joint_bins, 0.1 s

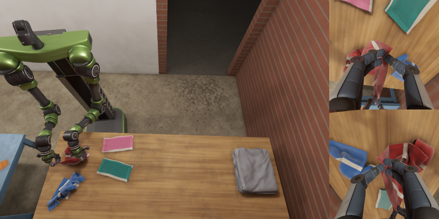R joints -13 7 113 -14 -75 -163, 569 -140 933, 12 0 -99, -99 10 -12, 0, tips 0 -6 146, 12 7 146, -12 7 147. L joints -25 10 111 -23 -79 -151, 555 60 933, 12 1 -99, 98 14 12, 0, tips 0 8 144, 12 -5 145, -12 -9 144. Torso joints 629. Base. Camera 920 632 2293, -45 6 -89, 13 99 0

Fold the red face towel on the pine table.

127 127 138 127 121 127 0 128 128 128 128 128 128 128 128 128 126 128 137 127 123 125 0 128 128 128 128 128 128 128 128 128 128 128 128 128
